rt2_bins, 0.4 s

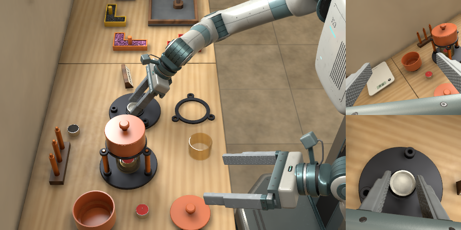R 686 -169 36, 58 0 -82, 0 -100 0, 49. L 530 354 328, 85 -39 -37, -49 -84 -24, 128. Base. Camera 713 888 1122, -10 -67 -73, -99 14 1

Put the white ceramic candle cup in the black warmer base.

0 127 128 129 128 128 128 127 152 108 131 130 141 144 133 128 128 128
